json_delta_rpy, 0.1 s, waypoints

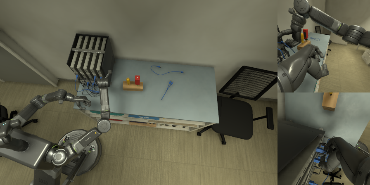R 676 -180 195, 27 85 -45, 5 -48 -88, 11, tips 18 29 106, 18 66 108, 6 44 75, -10 40 67, -21 39 60. L 422 -197 192, -41 -64 -66, -68 69 -25, 12, tips 17 -28 106, 18 -66 107, 6 -44 74, -10 -41 66, -21 -40 59. Base. Camera 261 -678 1354, 34 11 -93, 32 -95 1

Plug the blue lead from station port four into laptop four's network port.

{"right": {"position": {"x": -0.2, "y": 0.7, "z": -0.8}, "rotation": {"roll": 0.2, "pitch": 0.1, "yaw": -0.4}, "grip": 0.13, "thumb": {"thumb_x": 0.0, "thumb_y": -0.1, "thumb_z": 0.0}, "index": {"index_x": -0.5, "index_y": 0.6, "index_z": -0.2}, "middle": {"middle_x": 0.0, "middle_y": 0.2, "middle_z": -0.2}, "ring": {"ring_x": 0.0, "ring_y": 0.0, "ring_z": 0.5}, "little": {"little_x": 0.9, "little_y": 0.3, "little_z": -0.4}}, "left": {"position": {"x": 0.2, "y": 0.3, "z": 0.4}, "rotation": {"roll": 0.0, "pitch": 0.7, "yaw": 0.2}, "grip": 0.14, "thumb": {"thumb_x": 0.0, "thumb_y": 0.0, "thumb_z": -0.1}, "index": {"index_x": 0.0, "index_y": 0.9, "index_z": 0.0}, "middle": {"middle_x": 0.0, "middle_y": 0.0, "middle_z": 0.1}, "ring": {"ring_x": 0.0, "ring_y": -0.2, "ring_z": -0.6}, "little": {"little_x": -0.8, "little_y": -0.5, "little_z": -1.2}}, "base": {"forward": 0.4, "left": 0.1, "turn_left": 0.0}}
